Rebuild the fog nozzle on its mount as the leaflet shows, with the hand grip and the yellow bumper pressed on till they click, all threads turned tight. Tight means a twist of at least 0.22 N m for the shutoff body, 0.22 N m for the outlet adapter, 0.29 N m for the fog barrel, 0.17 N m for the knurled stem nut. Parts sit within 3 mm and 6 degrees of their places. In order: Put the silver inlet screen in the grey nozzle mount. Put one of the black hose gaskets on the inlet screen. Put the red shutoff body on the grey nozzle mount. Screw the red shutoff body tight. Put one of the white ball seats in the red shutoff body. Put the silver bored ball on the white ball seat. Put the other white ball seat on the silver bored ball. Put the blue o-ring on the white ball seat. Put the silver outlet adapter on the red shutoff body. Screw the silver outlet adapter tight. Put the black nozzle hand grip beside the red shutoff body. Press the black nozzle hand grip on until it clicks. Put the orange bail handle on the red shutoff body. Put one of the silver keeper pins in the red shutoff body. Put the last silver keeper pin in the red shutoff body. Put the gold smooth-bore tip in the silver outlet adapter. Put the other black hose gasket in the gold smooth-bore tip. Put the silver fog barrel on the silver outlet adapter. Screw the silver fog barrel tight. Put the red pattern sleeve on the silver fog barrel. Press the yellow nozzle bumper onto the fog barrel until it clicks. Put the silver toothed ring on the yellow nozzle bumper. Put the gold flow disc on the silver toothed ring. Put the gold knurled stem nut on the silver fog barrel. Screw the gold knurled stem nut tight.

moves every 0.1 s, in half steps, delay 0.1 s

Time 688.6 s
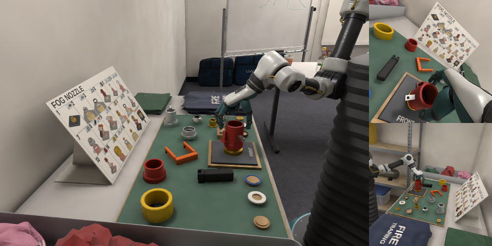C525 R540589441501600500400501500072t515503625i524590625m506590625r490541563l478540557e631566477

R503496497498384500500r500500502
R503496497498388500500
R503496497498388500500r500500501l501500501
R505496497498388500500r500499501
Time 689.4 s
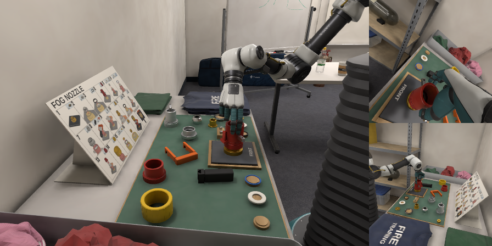C525 R540590441499600502504502400063t515507625i524585625m506585625r490540566l479539559e606555499

R502494498498424498500t500507500i500497500
R502494498498470500500t500519498i499493500m500493499r500500497l500500498
R504496501500500500500t501533494i499486499m500487497
R504496499500512500500t501536492i499485498m500486496r500500497l501500497
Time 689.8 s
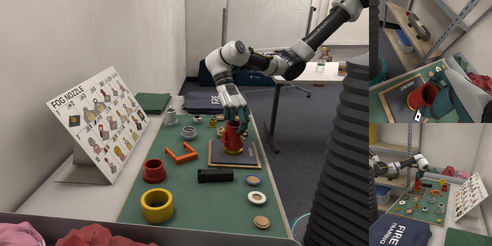C525 R540589441500600500535500406055t516511625i524581626m506581625r490540564l478539558e601551494

R502496498500544500500t502537491i498482497m500482496r500500497
R500496498500584500500t503537491i498481497m500481496l501501498
R500496498500610500500i498482497r500500497l500500498
R500496498500616500500t502533492i498484497m499483496l500500498
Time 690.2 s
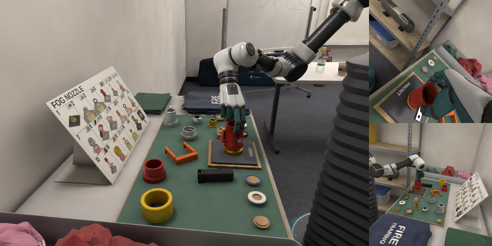C525 R540589441500600501487501401054t516512625i524580625m507581625r490540561l479540555e609556502

R500496498500614500500t502529494i498486498m499486497r500501497l500500498
R500496498500612500500t502523496i499489498m500489497r500501497l500501498
R500496500502612500500t502518498i499492499m500491498l500501498
R500496502502612500500t501516498m500492498r500501498l500501498
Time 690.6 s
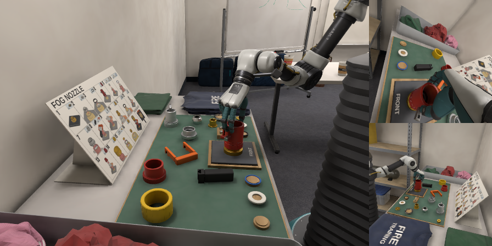C525 R540590441501600499420501440054t516511625i524581625m506581625r490541557l478541552e624565494

R500496502502612500500i499492499
R500496502502614500500t501520497i499490499m500490498r500502499l500501499
R502496502502616500500t501529494i498486498m500486497
R502496502504616501500t502535492i498483497m500484496
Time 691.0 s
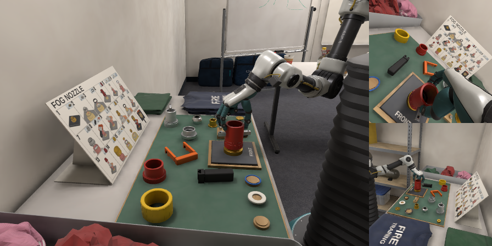C525 R540590441501600499401501515054t517511624i524580625m506581625r490542556l478542551e631566474

R502496502502618500500t502535492m499483496
R503496503502616500500i498483497
R503496505502588500500t501534492
R503494503502546500500t501531494i498485498m500485497
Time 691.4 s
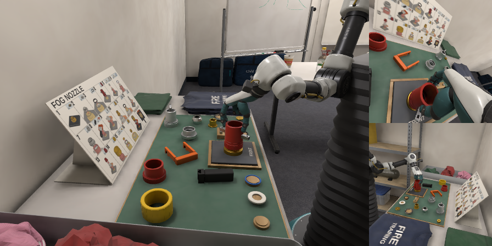C525 R540590441500600499439500579054t518511625i524580625m506580625r490543556l478542551e624559460

Rt500528495i499487499m500487498
Rt500526496i499489499m500489498
R503496503t499522497i499490499m500490498
R503496503500496500500t499511499i499495499m500495499
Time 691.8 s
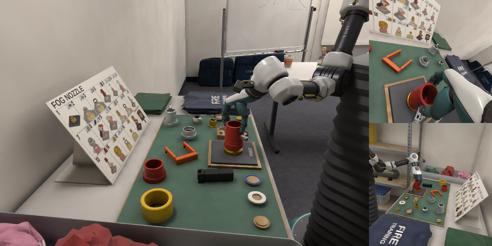C525 R540590441500600500444500583054t518511625i524580626m506580625r490543556l478542551e623558459

R503496503500492500500t499500500i499500500m499500500
R503496503500490500500t500498500i500502500m500502500
R504496501500490500500t499497500i500504500m500505500
R502498498498464500500t498492500i500510500m500510500r500499502l500499502
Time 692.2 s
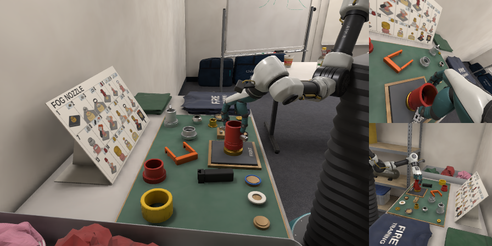C525 R540589442500600500440500580060t518507625i524582625m506582626r490543556l478542551e624559460

R500498498498422500500t497493500i500508500m500508500r500499504l501498503
R502498498500394500500t498497500r500497505l501498506
R502496498500384500500t498501500m501501500r500499506l500500504
R502496498500382502500t499503500l500500503
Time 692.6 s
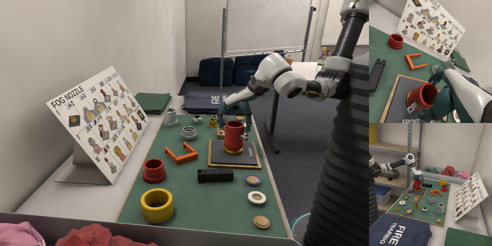C525 R540590441501600500404501529073t516502625i524590625m506590626r490540562l478540556e631565471

R500494498498382502500r500501503l500500502
R503496497498384502500r500500502
R503496497498386500500r500500502l500500501
R503496497498390500500l500500501
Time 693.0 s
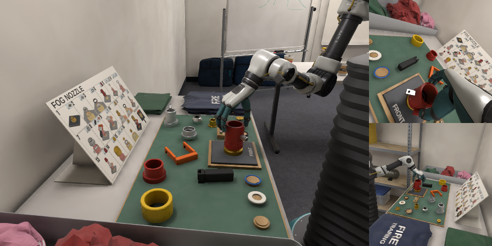C525 R540590441501600501414501450071t515504625i524590625m507590626r490540565l478540558e626566491

R503494497498388500500
R505496497498386500500
R505496497498386498500l501499501
R503496497498384498500t500509500i500490500m500489500
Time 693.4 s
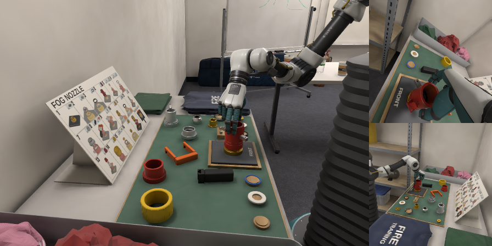C525 R541590441500600501475501403071t515504625i524590625m507590626r490541566l478540559e612558502

R502494498498382498500t500510500i500488500m500488500
R502494498498406500500t500510500m500495500
R504492499498450500500t500498500i500500499m500499500
R504494499498490500500t499511499i499496499m500494498r500500499l500500499
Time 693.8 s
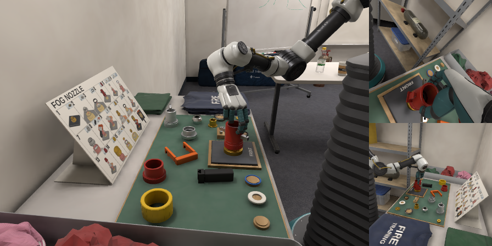C525 R540590441500600501536501407058t516509625i524581625m507582626r490541566l479539560e601551494

R502494500500508500500t500526496i499489499m499487497r500500497l500500497
R502496500500528500500t501537492i499484498m499483495l501500497
R500496498500568500500i499484498m499483495r500500497
R500496498500602500500t502537491i498481497m500480495r500500497l501501497
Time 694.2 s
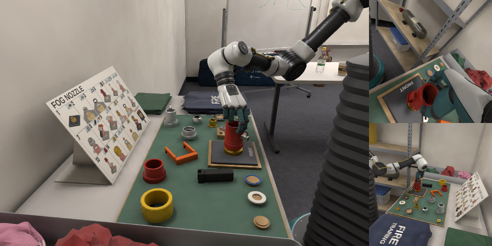C525 R541590441500600501514501401054t515511625i524580625m506581625r490540563l479539557e604553499

R500496498500614500500
R500496500500616500500t502534492i498483497m499481495r500500497l500500498
R500496500502612500500t502530494i498485498m499483496r499500497l500500498
R500496500502612500500t501523496i498488498m499487497l500500498
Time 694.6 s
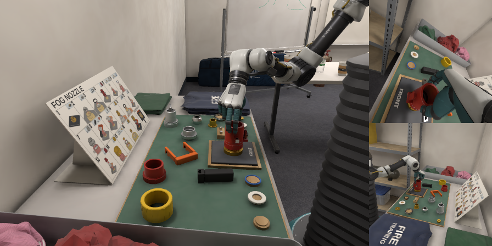C525 R540590440501600500439500421054t515512625i524580625m506581625r490540559l479540554e619562500

R500496502502612500500t501518497i499491499m500489498r500501497l500501498
R499496504502612500500t500514498i499493499m500491498r500501498
R501496504504612501500l500501499
R501496504504616501500t500521497i499490499m500488498r500501499l500501499
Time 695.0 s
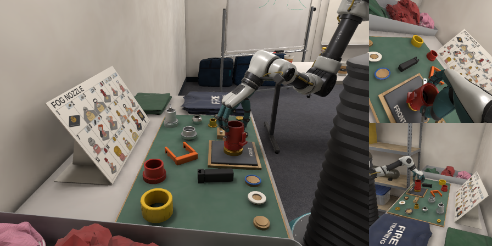C525 R540590441501600499401501487055t516511624i524580625m507581625r490541557l479541552e631566481

R503496505502618500500t501528495i498486498m499484496
R503496505502616500500t501532494i498484498m499482496r500502499
R503496505502616498500m499483496
R505496505502602498500t500521497i499490499m500489498r500501500
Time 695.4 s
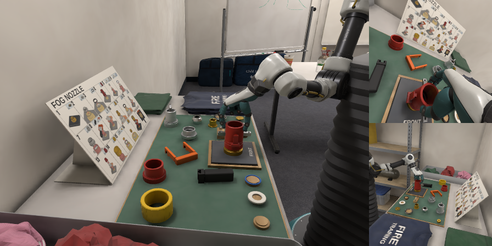C525 R540590441500600499423501564054t516511624i524579625m506580625r490543556l478541551e628562463

R505496503502558500500t500505500i500498500m500498500r500499500
R505496503500516500500t500499500i500502500m500502500
R505496503500494498500t500497500i500504500m500504500r500499500
R503496503500478498500t499495500i500507500m500507500r500499501l500500501
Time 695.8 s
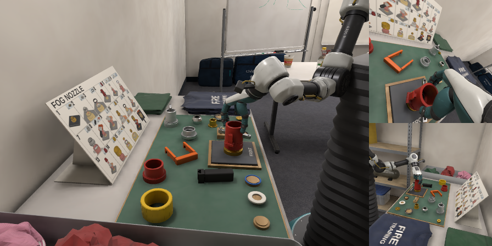C525 R540590441500600500441500580059t517508625i525582625m507582626r490542556l478541551e624559460

R502498498500438500500t498494500i499509500m500508500r500500504l500499503
R500498498498404500500i499506500r500499503
R502498498500386500500t499499500r500499506l501498505
R500494500500384502500l500500503
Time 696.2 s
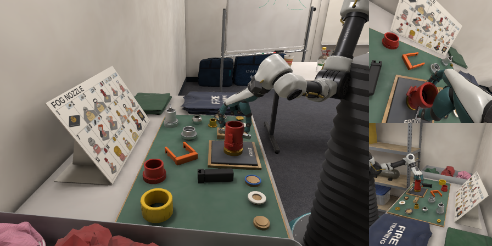C525 R540590441501600500407501536072t515503625i524590625m507590626r491541560l478540555e631564469

R500496498498384502500r499500504l500500503
R501496496498382500500l500500502
R503496497500384500500r500500502
R503494497498386502500r500500502l500500501
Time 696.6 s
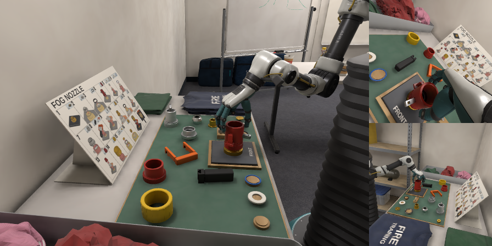C525 R540590441501600501410501457071t515503625i524590625m507590625r490540564l478540558e627566489

R505494497498388500500l500500501
R505496497498388500500
R503496497498386498500
R502496498498384498500t500505500i500494500m500494500l501499501
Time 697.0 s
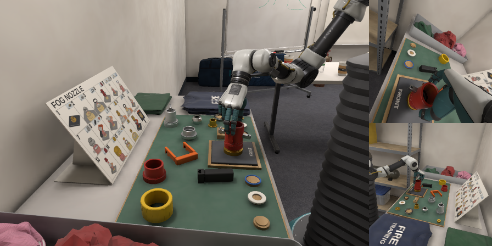C525 R540590441500600502467502406071t515503625i524590625m507590625r490541566l478540559e613559502

R502494498498382498500t500511500i500489500m500488500
R504494499498392500500t500511500i500490500
R505492497496434499500t500508500i500497500m500497499r500500499l500500499
R502494498498478500500t500520498i499493500m500493498r500500497l500500498
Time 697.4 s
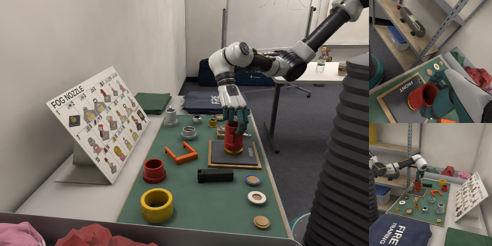C525 R541590440500600501535501406057t516509625i524581625m507581626r490540566l479539559e601551494

R502494500500502500500t501534493i499487498m499488496l501500497
R502494498500516500500t501536492i499486498m499486497r500500497l501501497
R502496498500552500500t502538491i499481497m499482496r500500497
R501496496500590500500l501501498
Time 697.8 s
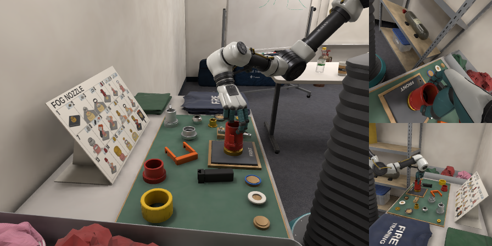C525 R541590441500600501522501402054t516512625i524580625m506581625r490540562l479540556e603553497

R500496498500612500500t502536491i498482497m500482496r500500497l500500498
R500496498500616500500t501532493i498484498m500484497l500500498
R500496500500614502500t501527495i498487498m500487497r500501497l500500498
R500496500500614502500t500521497i499490499m500490498r500501497l500501498
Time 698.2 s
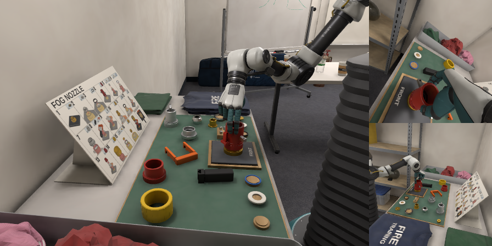C525 R540590441501600500446501416054t515512625i524580626m507581625r490541559l479540553e618561501

R500496500502612500500t500518497i499491499m500491498l500501498
R500496502502612500500t500516498i499492499m500492499r500501498
R499496504502612500500t501517498m499491498l500501499
R499496504502614500500t502524496i498488498m499487497r500501499
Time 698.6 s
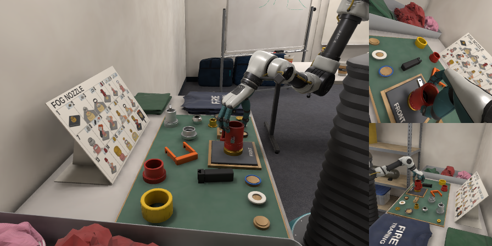C525 R540590440501600499402501479055t515512625i524581626m507582625r490542556l478541551e630567483

R501496504504616501500t502530494i498485498m499484497r499501499
R503496505504616501500t501533493i498484498m499484497
R503496505502618500500t501532493
R503496505502614500500t500531494i498485498r500501500
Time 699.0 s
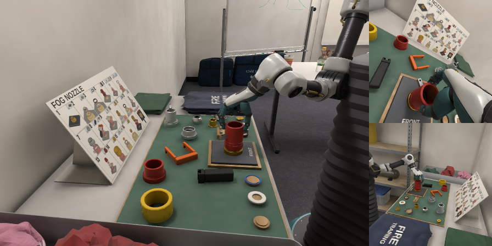C525 R540590441500600499418501558054t516512625i524580625m506581625r490543556l478542551e629562465

R505496505502578500500t500529494m500486497
R505494505502536500500t500528495i498487498m500487497
Rt499525495i499488498m500488497
Rt499524496i499489499m500489498
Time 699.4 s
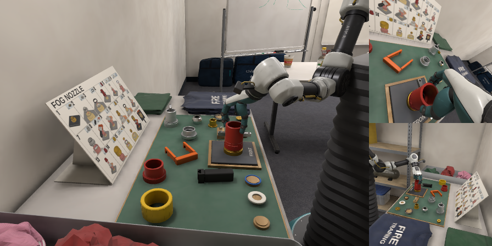C525 R540590441500600500443500582054t516511625i524580625m507581625r490543556l478542551e624558459

Rt499520497i499491499m500491498
R503496503500496500500t499509500i499496500m500496500
R503496503500494500500t500499500i499501500m500501500
R503496503500490500500t500498500i499503500m500503500
R503496503498486500500t499496500i500505500m500505500
